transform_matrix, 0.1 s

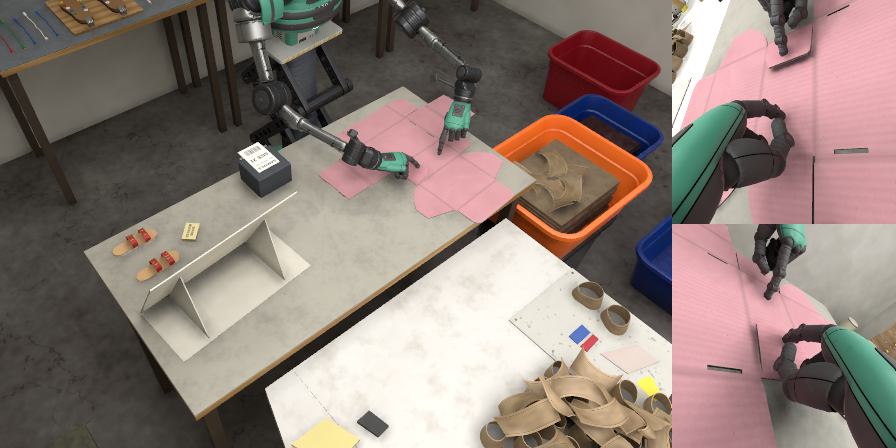R 591 -116 -2, 15 27 -95, 46 83 31, 0, tips 33 78 95, 29 111 121, 5 40 64, -10 37 59, -22 38 54. L 595 112 14, -2 4 -100, -44 89 5, 0, tips 33 -78 95, 28 -111 121, 5 -40 64, -10 -38 58, -22 -38 54. Base. Camera 1417 -1198 1341, -47 45 -76, 69 72 1
right matrix: -0.873 0.464 0.153 0.591 0.488 0.830 0.270 -0.116 -0.002 0.311 -0.951 -0.002; gripper: 0.000; thumb: 0.033 0.078 0.095; index: 0.029 0.111 0.121; middle: 0.005 0.040 0.064; ring: -0.010 0.037 0.059; little: -0.022 0.038 0.054
left matrix: -0.896 -0.444 -0.020 0.595 -0.445 0.895 0.044 0.112 -0.002 0.048 -0.999 0.014; gripper: 0.000; thumb: 0.033 -0.078 0.095; index: 0.028 -0.111 0.121; middle: 0.005 -0.040 0.064; ring: -0.010 -0.038 0.058; little: -0.022 -0.038 0.054
base: 0.000 0.000 0.000

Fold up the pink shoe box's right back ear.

right matrix: -0.873 0.464 0.150 0.591 0.488 0.831 0.267 -0.117 -0.001 0.306 -0.952 -0.008; index: 0.028 0.106 0.123
left matrix: -0.896 -0.442 -0.032 0.594 -0.443 0.894 0.069 0.136 -0.002 0.076 -0.997 0.034; thumb: 0.033 -0.079 0.094; index: 0.030 -0.109 0.122; ring: -0.010 -0.038 0.059
